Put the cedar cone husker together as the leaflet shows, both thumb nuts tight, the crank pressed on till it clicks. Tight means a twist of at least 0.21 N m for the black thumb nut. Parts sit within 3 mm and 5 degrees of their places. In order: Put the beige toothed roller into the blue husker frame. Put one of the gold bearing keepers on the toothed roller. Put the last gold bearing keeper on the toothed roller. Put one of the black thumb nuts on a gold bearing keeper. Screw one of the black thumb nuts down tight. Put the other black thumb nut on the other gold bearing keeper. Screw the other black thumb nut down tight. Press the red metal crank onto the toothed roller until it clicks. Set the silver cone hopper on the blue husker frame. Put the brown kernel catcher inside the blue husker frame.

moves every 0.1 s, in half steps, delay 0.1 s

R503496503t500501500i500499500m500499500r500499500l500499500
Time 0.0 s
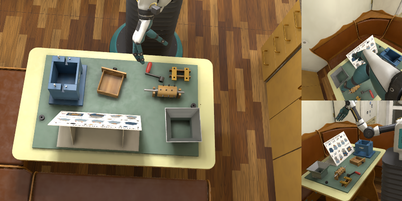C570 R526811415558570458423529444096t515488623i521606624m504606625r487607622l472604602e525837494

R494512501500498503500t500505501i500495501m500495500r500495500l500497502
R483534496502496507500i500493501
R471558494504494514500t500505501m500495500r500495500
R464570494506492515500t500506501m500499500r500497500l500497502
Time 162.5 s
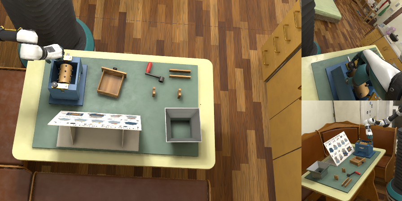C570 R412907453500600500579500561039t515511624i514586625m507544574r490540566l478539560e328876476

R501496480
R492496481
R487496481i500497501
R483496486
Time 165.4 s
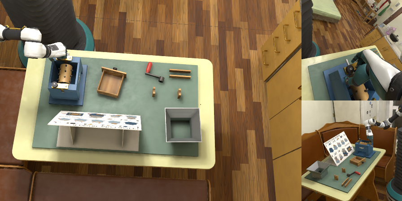C570 R415908456500600499579500561035t515512624i515581625m507544574r490540566l478539560e333880479

Rt500504500i500495500
Ri500495500
Rt500504500i500495500
Rt500504500i500495500
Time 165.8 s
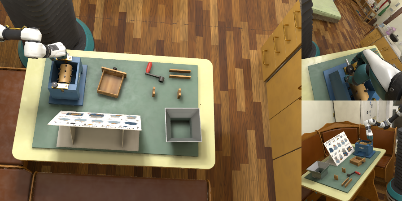C570 R415908456500600499579500561026t515518624i515574625m507544574r490540566l478539560e333880479

Rt500504500i500495500
Rt500504500i500495500
Rt500504500i500495500
Rt500504500i500495500
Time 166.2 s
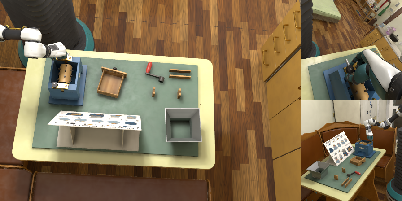C570 R415908456500600499579500561019t515522624i515568625m507544574r490540566l478539560e333880479

R502498501t500505500i500495500
Rt500505500i501494500
Rt501511497i502488496l501500499
Rt502526491i504474489m500500497r500500497l501501498
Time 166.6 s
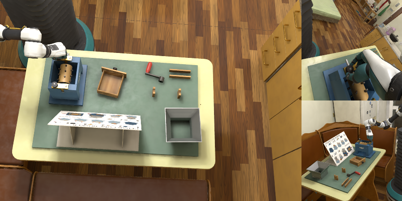C570 R415907456500600499579500561014t515526625i515565626m507544574r490540566l478539560e333880478

Rt504540482i507462479l501500497
R500498503500504500500t504540481i508462479m500500497r500500497l501500497
R502498504500516500500t504541480i508461478m500500497r500500497l501500497
R503496505500526500500m500500497r500500497
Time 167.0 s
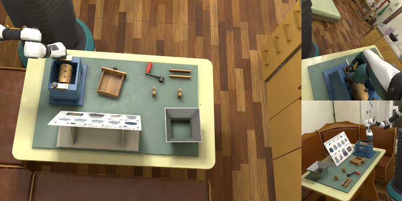C570 R415908456500600500581500559010t516528624i515563625m507544571r490540562l479539556e332880478

R503496505500530500500m500500497r500500497l500500498
R503496505500532500500m500500497r500501497l500500498
R502496504500534500500
R503496503500534500500t510540480m500500497r500501498l500501498
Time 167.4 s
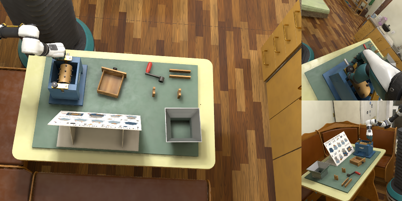C570 R415908456500600500591500541010t511529624i516562625m507544567r490540559l479539553e327879479

R503496503498532499500
R503496503498532499500
R503496503500532500500t513540480i507462479m500501498r500501499l500501499
R503496503500534500500
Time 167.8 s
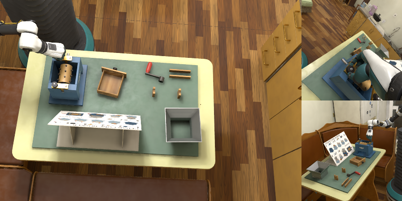C570 R415908456500600500598500519009t510529624i517562625m507544564r490541557l478540552e323879481

R503496503499532502500
R502496504499532502500r499501499l500501500
R502496504500532500500
R502496504500534500500
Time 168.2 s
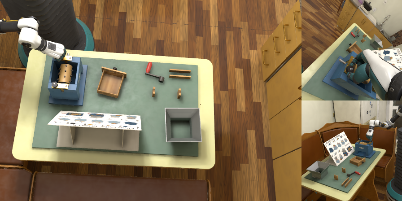C570 R415908456500600500600500497010t512529624i516562625m507545563r490542556l478542551e322883486

R502496504499532502500
R502496504499532502500t512540480r500501500
R501496506499532502500
R501496506500534500500
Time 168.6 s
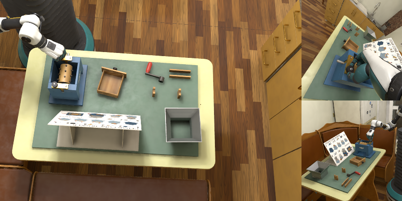C570 R415908456500600500596500472010t512529624i516563625m507545563r490543556l478542551e325889494

R501496506500534500500
R501496506499534502500
R501496506499532502500t513540480
R501496506499532502500
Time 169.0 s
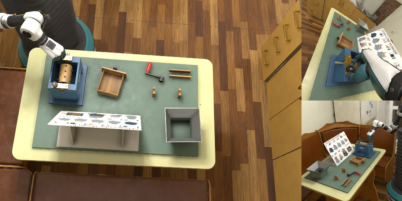C570 R415908456500600500588500453010t512529624i516563625m507545563r490543556l478542551e330894500

R501496506500532500500
R501496506500534500500
R501496506500534500500
R501496506500532503500
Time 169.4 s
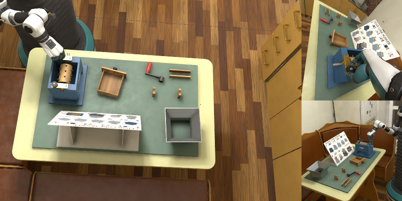C570 R415908456501600500576499435010t513529624i516563625m507545563r490543556l478542551e338899510

R501496506500524503500
R500496503500516503500t514540480
R499496504500512500500
R499496504500512500500
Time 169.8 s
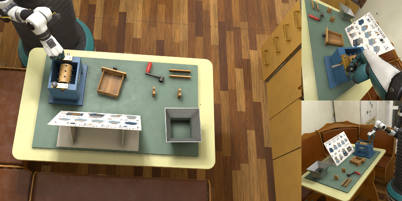C570 R416908456500600500565500424010t512529624i516563625m507545563r490543556l478542551e346901516

R499496504500512500500
R500496503499512502500
R500496503499512502500t516540479i508462479
R499496504500512503500
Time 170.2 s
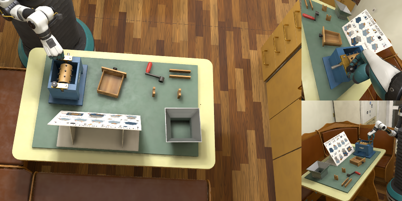C570 R416908456501600499559499419010t512529624i516563625m507545563r490543556l478542551e349902519

R500496503502512501500
R500496503500512500500
R499496504500512500500
R499496504500514500500
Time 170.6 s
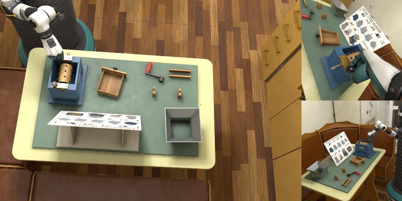C570 R416908456500600500554500416010t514529624i516563625m507545563r490543556l478542551e351902521

R500496503500514500500
R500496503500496500500
hold
hold
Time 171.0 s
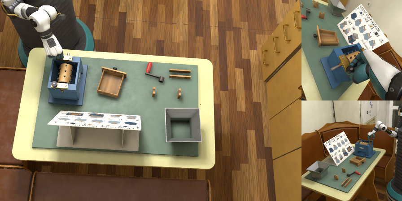C570 R416908456500600500553500415010t515529624i515563625m507545563r490543556l478542551e353902522

hold
hold
hold
R500496503500514500500
R500496503500528500500
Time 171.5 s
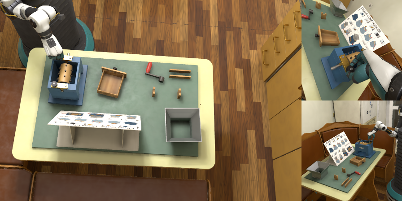C570 R416908456501600500553500415010t516529624i515563625m507545563r490543556l478542551e352902521

R502496504500534500500
R502496504499534502500
R500496503499522502500
R500496503500510500500
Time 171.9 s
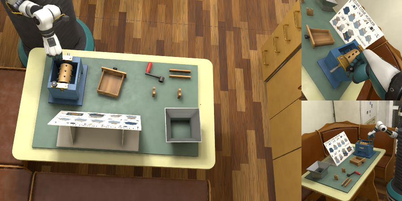C570 R416908456500600500534500406010t516529624i515563625m507545563r490543556l478542551e359902527

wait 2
Rt510531487i506470487
Rt503511497i501489497
Rt500499500i500501500
Rt500497500i500503500
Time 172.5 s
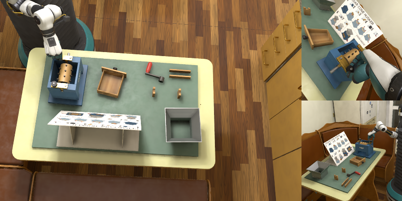C570 R416907457501600500533500406011t515528624i515564625m507545563r490543556l478542551e359902527

Rt501496500i500504500
Rt501489500i500511500m500499505r500498503l501498503
Rt500491500m500498507r500499503l500499503
Rt499495500i500505500m500498507r500498506l501498505
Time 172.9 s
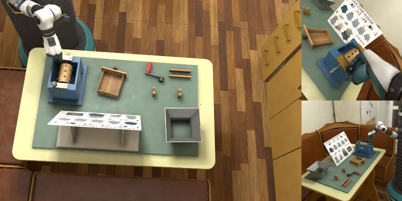C570 R416907457501600500533500405023t516520624i515573626m507544565r490542558l478541553e360902527

Rt499500500m499500506r500500504l500499503
Rm499500504r500500504l500500503
R500496503m500501503r500500502l500500502
R500486503r500500502
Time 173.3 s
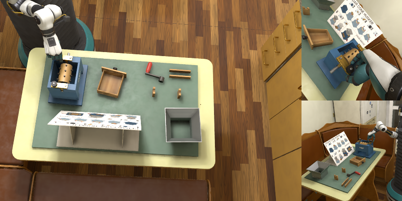C570 R416907457500600500532500405026t515518624i515575626m506543573r490541563l478540557e360902527

R500474503m500500501l501500501
R502466501r500500501l501500501
R502468501r500499501
R502478501
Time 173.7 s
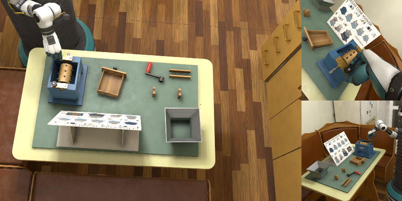C570 R416902457501600500532500405026t515518624i515575626m506543574r490541565l479540559e363901525

Rr500499501
R500496503
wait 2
Ri500501500m500500501
Rt500493502i501509502m499501512
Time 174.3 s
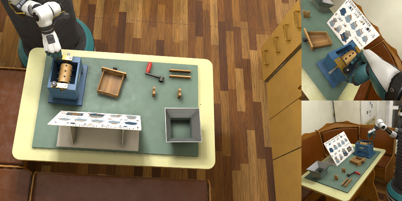C570 R416901457500600500532500405026t515518624i515575626m506543574r490540566l479540559e363901525

Rt500482502i504519501m499511532
Rt500475500i504524499m498540546
Rt500478497i506519497m501559535
Ri505511497m501544515
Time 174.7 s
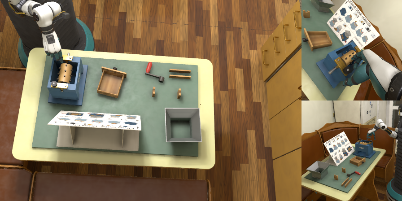C570 R416901457500600500532500405072t515497625i519599626m505568619r490540566l479540559e363901525

Rm502526502
hold
hold
R522484489497494497500t500511501i501491499m500489499
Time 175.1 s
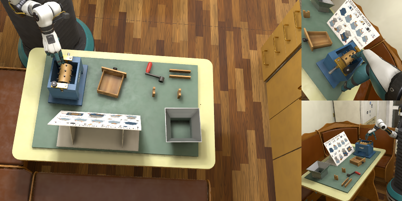C570 R416901457500600500532500405096t515488623i523602626m507606626r490540566l479540559e363901525

R543474473494488495500i501491500
R561474457492484494500t500514500i500491499m500489499
R566484448492482494500t500512500i500490499m500488500
R569492440491480495500t500513500i500489500m500487500
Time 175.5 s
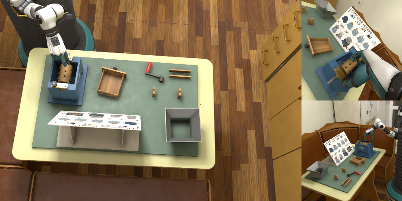C570 R425898450504600496540495409074t515502624i524591625m506593625r490540566l479540559e367899520

R567498436491478495500t500514500i500487500m500488500
R560500438493480497500t500512500i500488500m500488500
R551500446494482495500t500510500i500488500m500488500
R531498468495490496500t500509500i500495500m500489500
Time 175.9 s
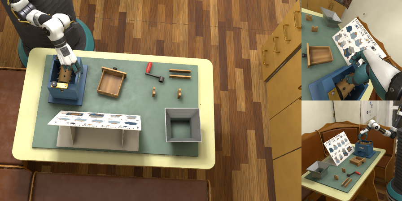C570 R438898437507599492552490415042t515518624i524574625m506576625r490540566l479540559e372895508

Rt500507500i500495500m500495500
R502496501t500502500i500496500m500496500
Rt500502500i500498500m500498500
Rt501513497i499493499m500492498r500501498l500500499
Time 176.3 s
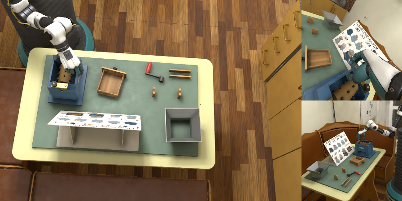C570 R440898434508599491555488417027t515525624i524567625m506567625r490540566l479540559e373893505

Rt501507498i500496499m500497499r500500499l500499500 B500501499
Rt500498501i500501500m500502501r500500501 B502504498
Rr500500501l500500501 B503508496
B505512493
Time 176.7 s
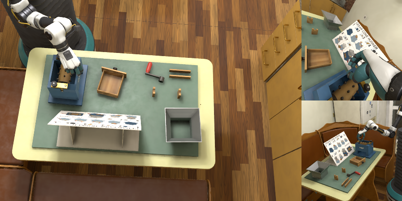C570 R441898434508599491554488417022t515529624i523566625m506566625r490540566l478539559e374893506

Rt500498500 B507517490
B510522487
B511526485
B513529482
